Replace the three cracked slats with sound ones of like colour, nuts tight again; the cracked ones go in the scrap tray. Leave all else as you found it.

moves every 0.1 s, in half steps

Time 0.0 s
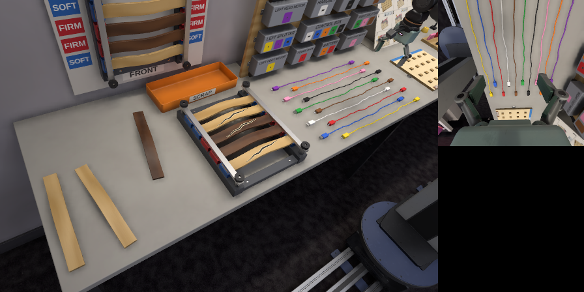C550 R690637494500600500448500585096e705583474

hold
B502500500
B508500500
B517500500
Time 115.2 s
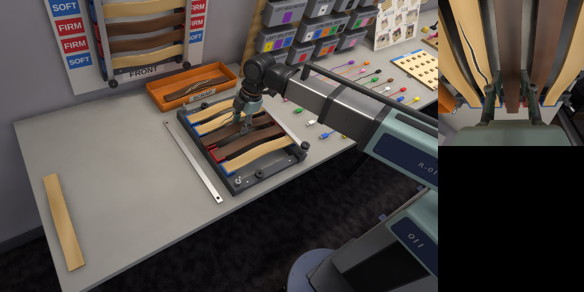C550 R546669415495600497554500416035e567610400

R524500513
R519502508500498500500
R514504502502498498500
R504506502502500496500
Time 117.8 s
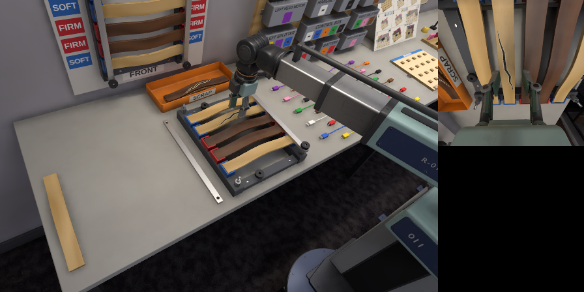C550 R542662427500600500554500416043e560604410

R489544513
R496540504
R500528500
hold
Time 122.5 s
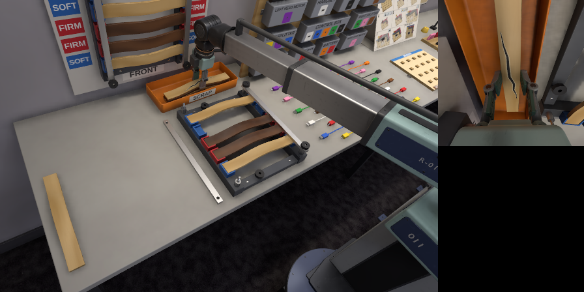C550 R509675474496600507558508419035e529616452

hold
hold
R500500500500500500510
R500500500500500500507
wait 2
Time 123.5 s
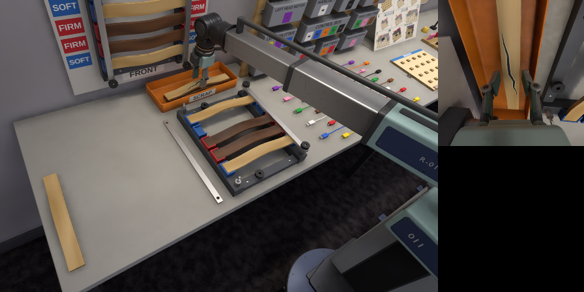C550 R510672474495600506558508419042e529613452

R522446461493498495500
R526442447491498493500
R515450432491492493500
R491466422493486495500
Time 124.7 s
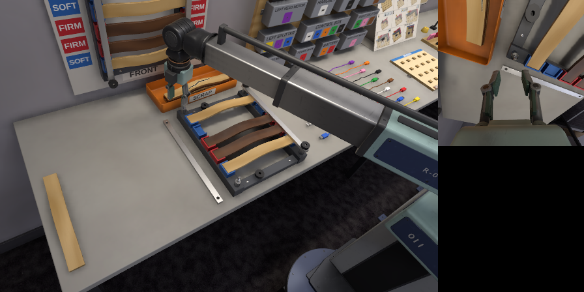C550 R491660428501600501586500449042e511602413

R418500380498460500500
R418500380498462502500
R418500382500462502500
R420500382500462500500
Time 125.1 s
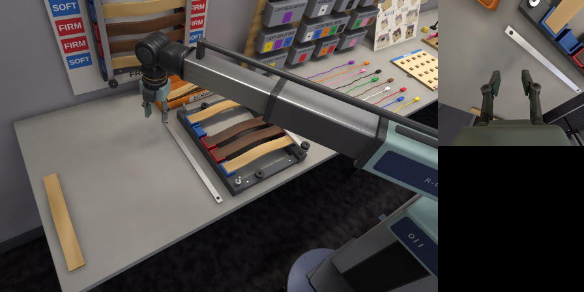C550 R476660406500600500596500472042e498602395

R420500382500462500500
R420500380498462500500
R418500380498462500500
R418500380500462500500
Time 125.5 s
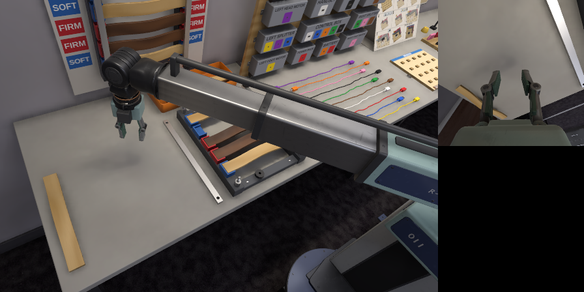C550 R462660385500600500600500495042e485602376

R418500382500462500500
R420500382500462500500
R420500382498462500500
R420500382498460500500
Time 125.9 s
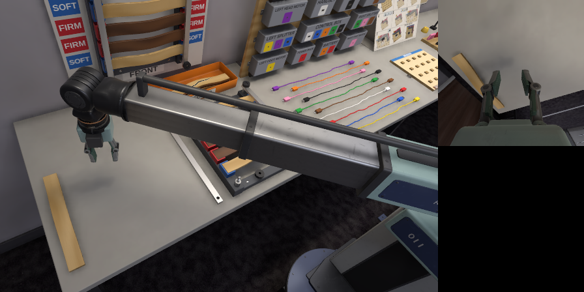C550 R447660364501600500598499519042e471602358

R420500382498462502500
R420502382500462502500
R428512391500466500500
R437526406500470500500
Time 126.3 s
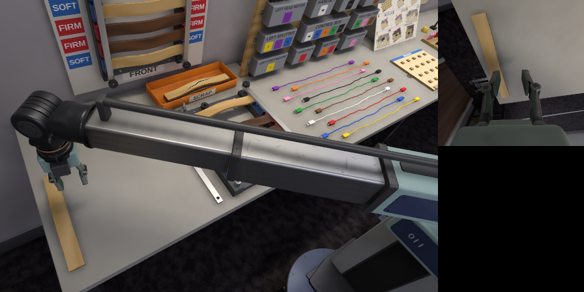C550 R433660343500600500591500541042e458603339

R452548431500478500500
R469566455498484500500
R483570476
R493560489
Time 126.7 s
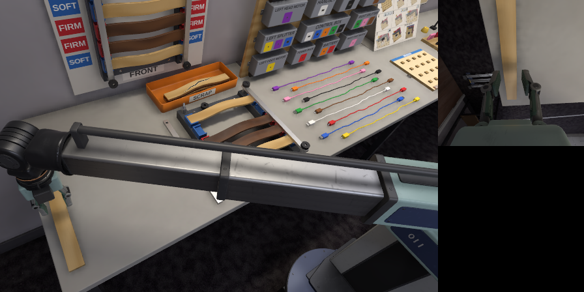C550 R426671334501600500586500551042e451612331

R498540496
R500518500500500502500
hold
hold
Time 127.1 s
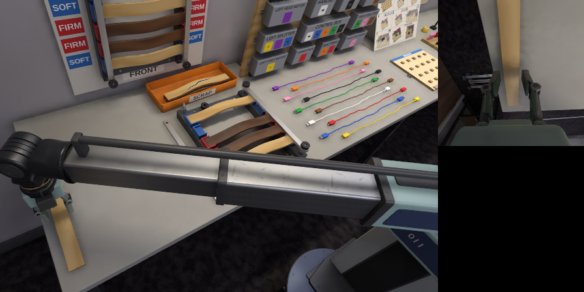C550 R426676333500600500586500551042e451616331

hold
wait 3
R500514500500500500504
R500528502
R500536502
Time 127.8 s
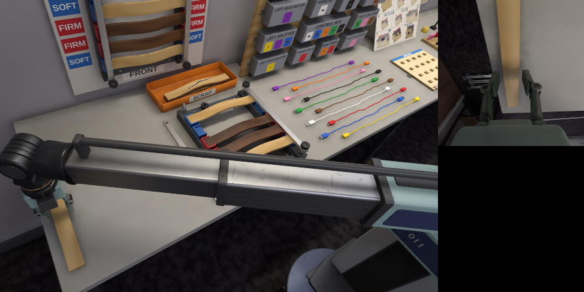C550 R426678333500600500586500551047e451618331

R500534502
R500522500
hold
hold
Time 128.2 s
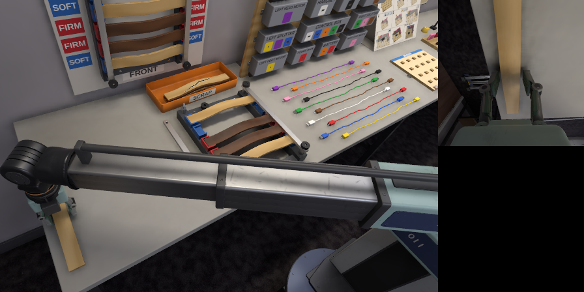C550 R426682333500600500586500551046e451622331

hold
R500500500500500500460
R500500500500500500460
R500500500500500500460
hold
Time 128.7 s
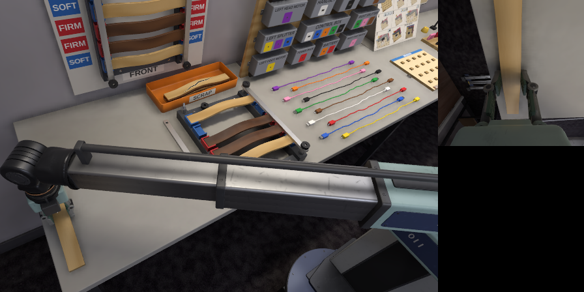C550 R426682333500600500586500551035e451622331

R500500500500500500465
hold
R500498500
R500486500
R500468500
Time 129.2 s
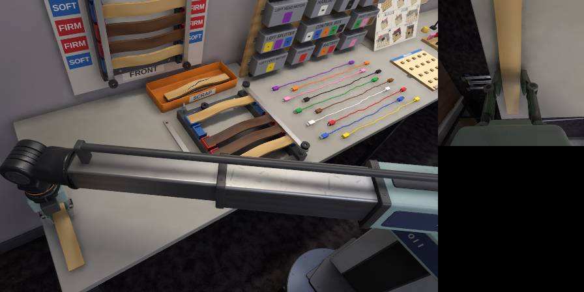C550 R426682333500600500586500551035e451622331

R500442502
R504418504500502500500
R516406514500508500500
R533406526500514500500
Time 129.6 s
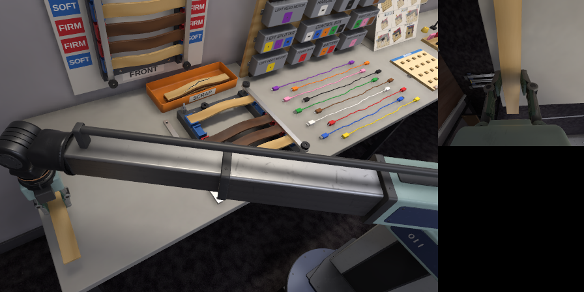C550 R427669334500600500587500550035e452611331

R556424548500524500500
R578448566500532500500
R596474582498540500500
R607490591498546500500
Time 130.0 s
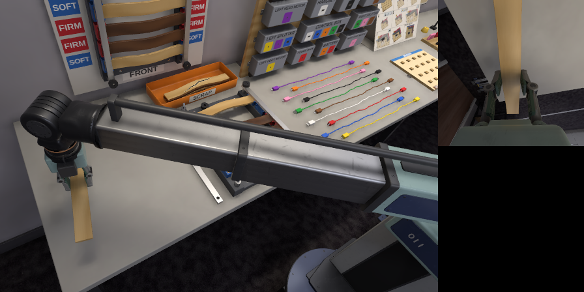C550 R442658346499600499595501530035e464601341

R611498594498548500500
R613500596500548500500
R615500596500548500500
R614500598500548500500
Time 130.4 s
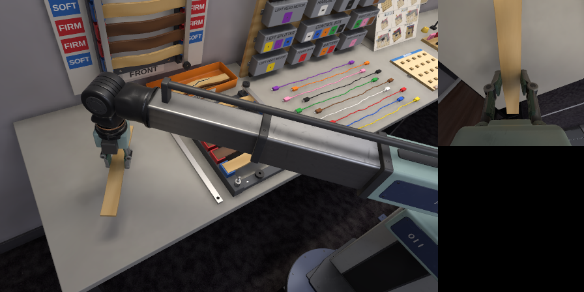C550 R462658364498600499600502501035e484601356

R613500596500548500500
R613500596498548500500
R613500596498548500500
R613500596498548500500
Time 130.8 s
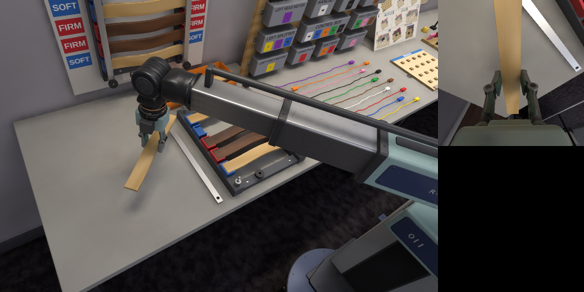C550 R482658381497600498596502471035e504601371

R613500596500548498500
R613500596500548498500
R613500596498548500500
R613500596498548500500
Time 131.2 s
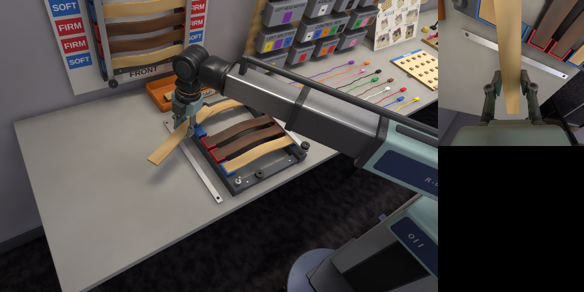C550 R502658398497600498583501444035e523601385

R613500596498548500500
R611500594498546498500
R606500589498544498500
R598502582498540496500
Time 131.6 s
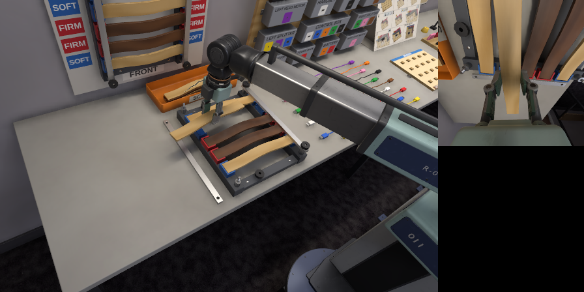C550 R522658415496600497564500423035e542601400

R580514566491530491500
R562526551483520488500
R540532534478510486500
R524528519481502488500
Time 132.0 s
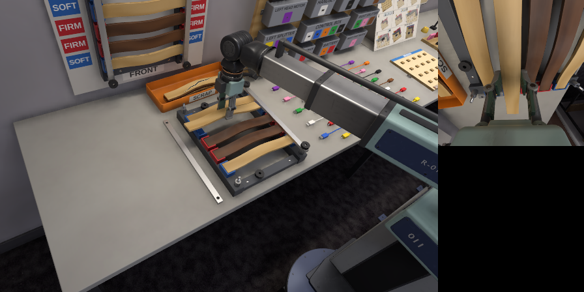C550 R533663423502599487554488417035e550604413

R511516509487500491500
hold
hold
R500500500
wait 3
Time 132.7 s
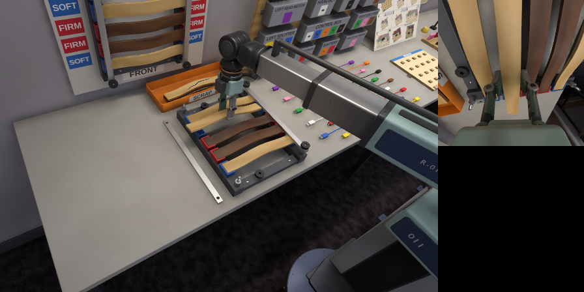C550 R533664424505598483553483417035e549607417

R506510503
R513518507
R517520512
R515514512
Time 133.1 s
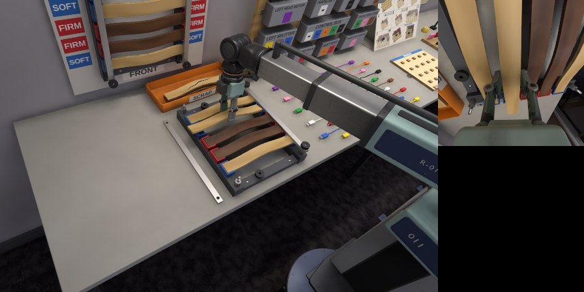C550 R535667425505598483554483417035e550609418

R510508513504500502500
R503506510506500503500
R500506504511500509500
R502506500515500512500
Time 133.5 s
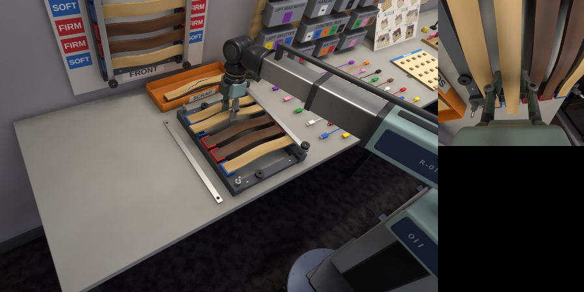C550 R536668427503599486553487416035e553610417

R502508498518498514500
R504508500517498512500
R509506505511500509500
R517504510
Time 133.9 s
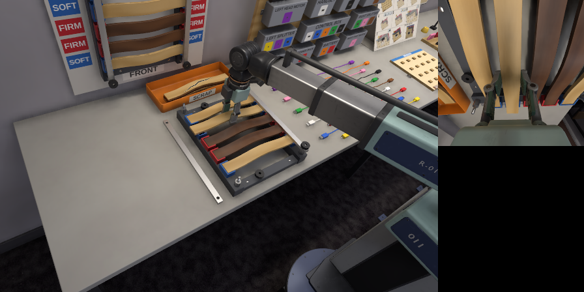C550 R537669426496600497554499416035e557610411

R524502513
R523502511
R519504508500498500500
R515506504502498498500
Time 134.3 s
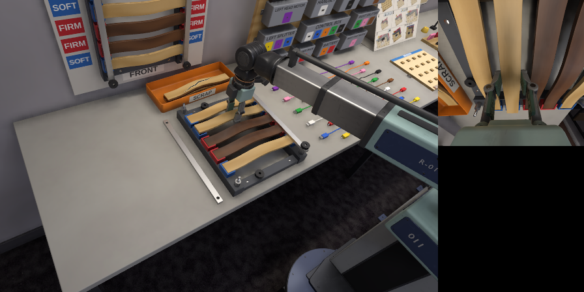C550 R541669429496600497554500416035e561610413

R506506503502500498500
R503506506502502498500
R500506504502500496500
R500508502504500496500
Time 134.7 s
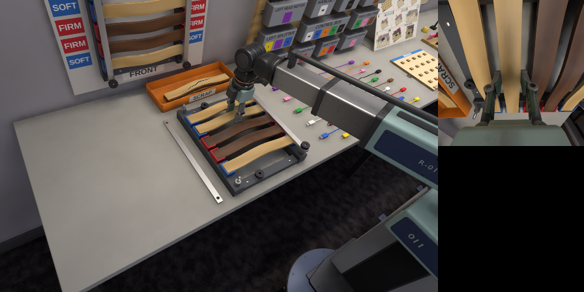C550 R541670429498600498554500416035e560611412

hold
hold
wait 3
R502504502500500498510
R502504502500500498508
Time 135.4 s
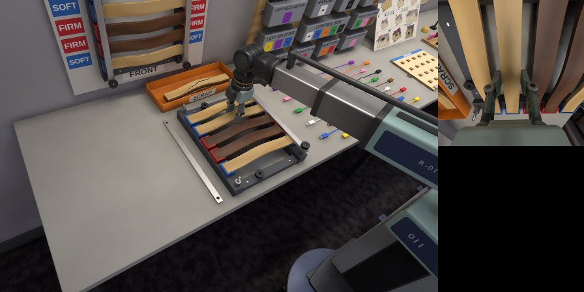C550 R541671429499600499554500416035e560611412

hold
hold
hold
hold
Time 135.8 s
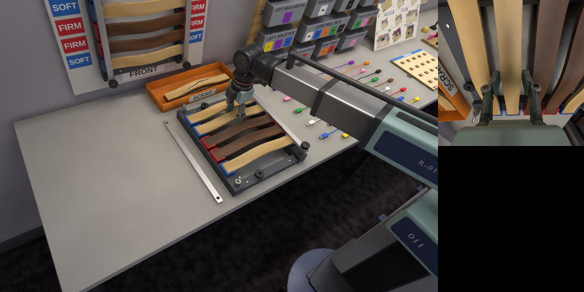C550 R541671429499600499554500416043e560612412

R500492500
R500478500
R500460498502498500500
R495444494502494500500
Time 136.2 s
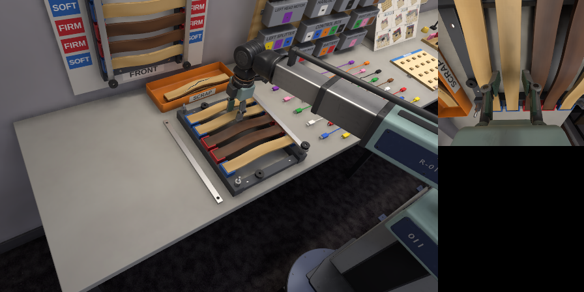C550 R541667429500600500554500416043e560609412

R486444483502482500500
R473456471500466498500
R459478454500448498500
R445490440500430500500
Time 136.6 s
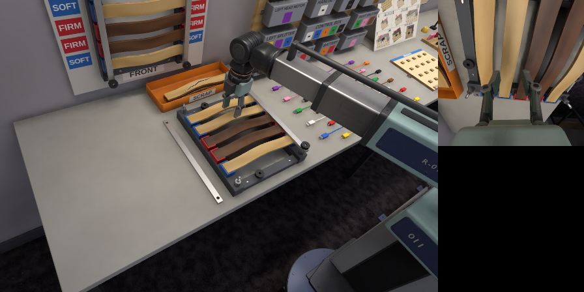C550 R537660424500600500568500427043e556602408

R438498428500418500500
R431500423500410500500
R429500419500408500500
R427500420498406500500
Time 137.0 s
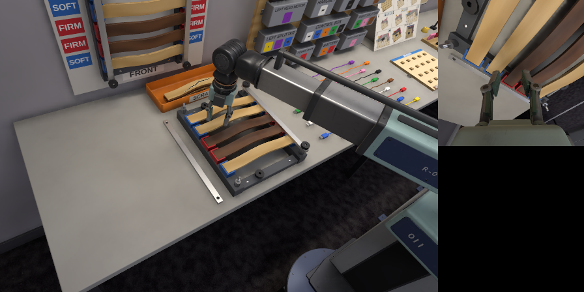C550 R524659409500600501598500479043e546602396

R429500419498406500500
R429500421498408500500
R435502427500416500500
R445506436500426500500
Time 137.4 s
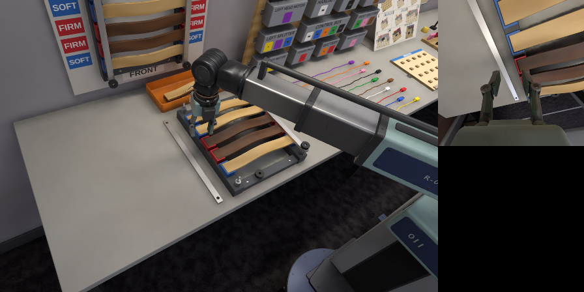C550 R512660396501600500595499533043e534602385

R458520452500444500500
R472540469498462502500
R484550484498478502500
R493550493
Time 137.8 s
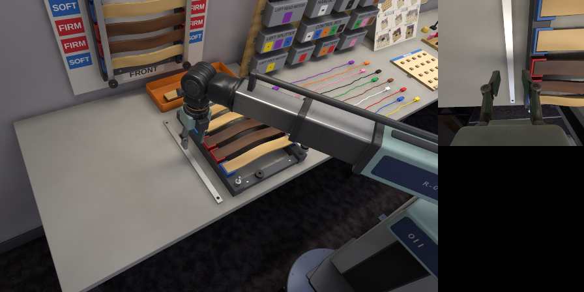C550 R507666390500600500584500554043e529606379

R498536498500498500500
R500520500
hold
hold
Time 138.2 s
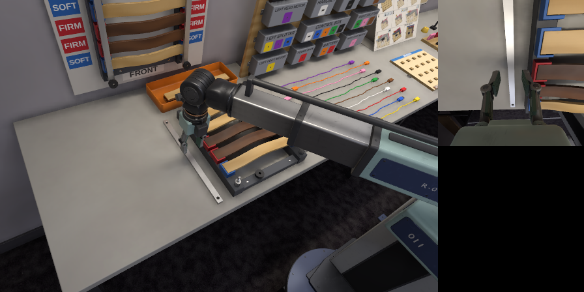C550 R507670390500600500584500554043e529611379

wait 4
R500508500500500500489
R498520500
R498536500
R500548500
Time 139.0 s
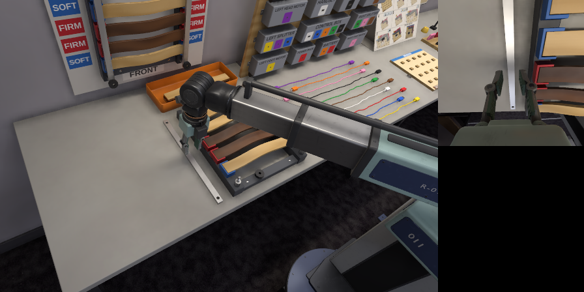C550 R507673390500600500584500554032e529613379

R500550500
R500550500
R500540500
R500530500
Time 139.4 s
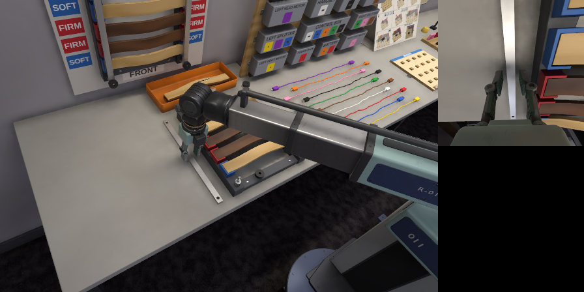C550 R507682390500600500584500554032e529621379

R500518500
hold
hold
hold
R500500500500500500468
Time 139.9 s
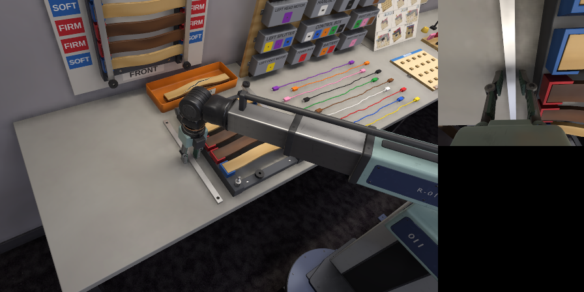C550 R507684390500600500584500554032e529623379

hold
hold
hold
hold
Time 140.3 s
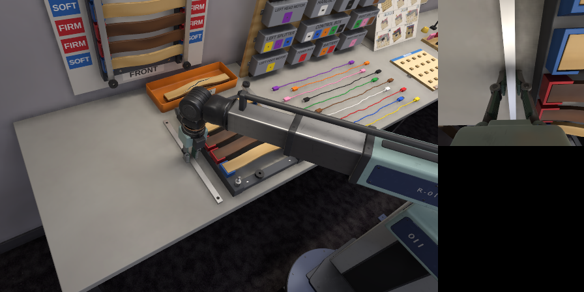C550 R507684390500600500584500554017e529623379

hold
R500498500
R500488500
R500474500
R500450500
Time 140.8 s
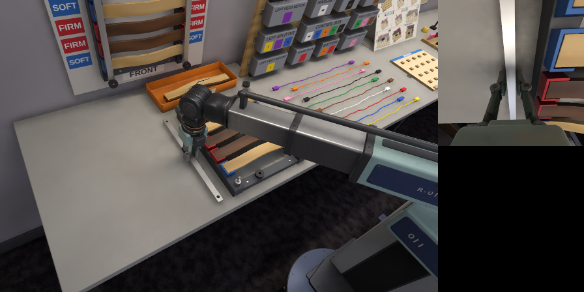C550 R507681390500600500584500554017e529621379

R500432500
R500416500
R504410502
R515420508
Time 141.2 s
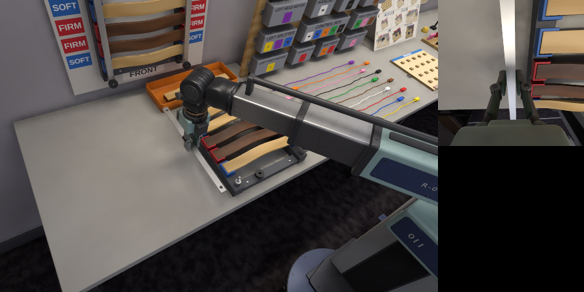C550 R507667390500600500584500554017e529610379

R528436517
R546460529
R558480536
R558494536
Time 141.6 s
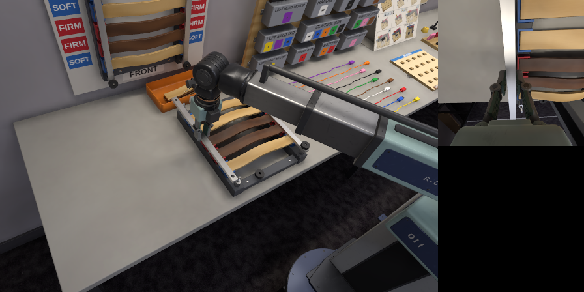C550 R515660395500600500584500554017e535602382

R547504529
R528514517
R513520509
R504516504
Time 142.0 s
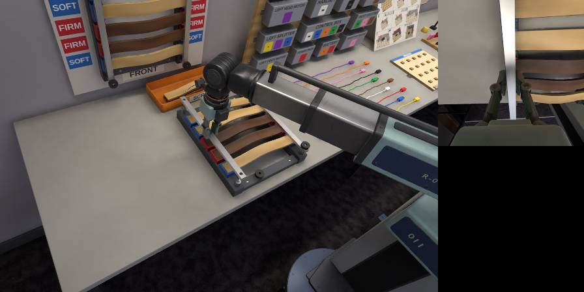C550 R520663398500600500584500554017e541604385

hold
R500502500
hold
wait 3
R500508500
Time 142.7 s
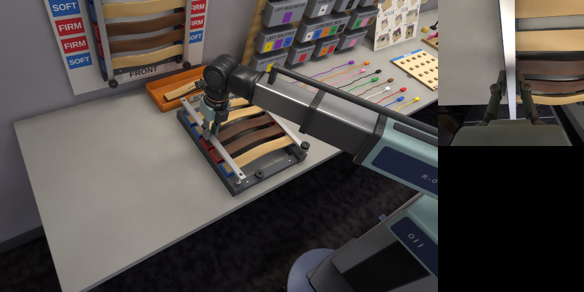C550 R520663399500600500584500554017e541605385

R500518500
R500524500
R500524500
R498516498
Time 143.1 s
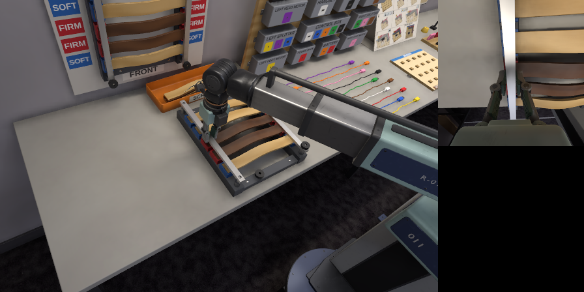C550 R520667399500600500584500554017e541608386

R496508498
R498502496
R502500496
R502502498
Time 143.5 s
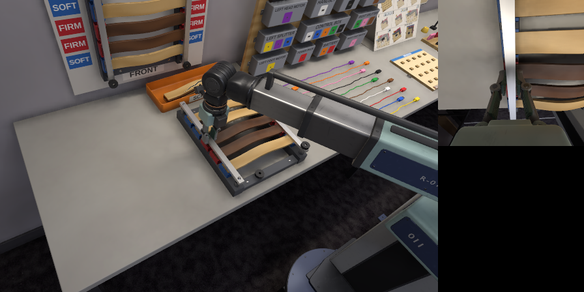C550 R520668398500600500585500553017e541609385

R504500500
R504502502
R504500504
R500500504
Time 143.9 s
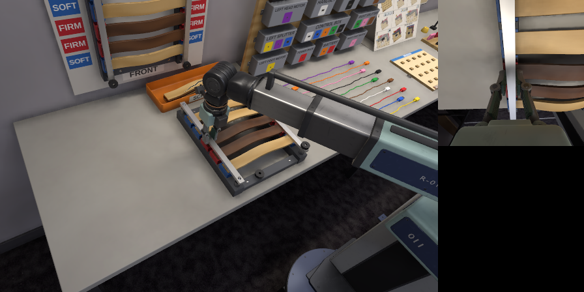C550 R520669399500600500585500553017e542609386

R498500502
R496500502
R496500498
R498502498
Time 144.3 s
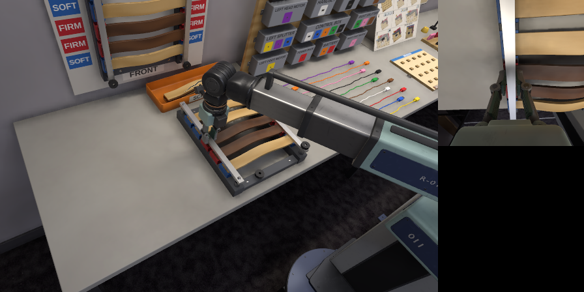C550 R520669399500600500584500554017e541609386

R500504498
R502508498
R502510498
hold
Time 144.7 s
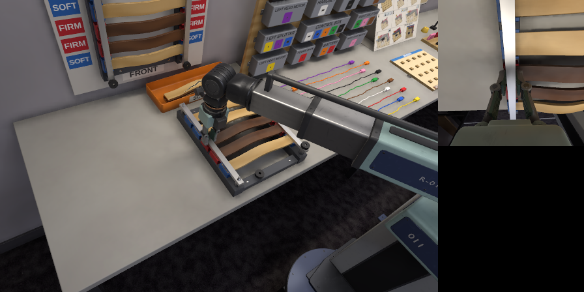C550 R520670399500600500584500554017e541611386

R500504500
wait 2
R498504498
R496506496
R497506494
R501506494
R504506496
R506506499
R506506501
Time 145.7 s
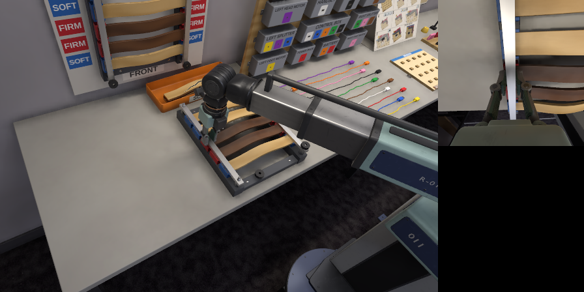C550 R520670398500600500584500554017e541611385

R506506503
R503506506
R499506506
R494506503
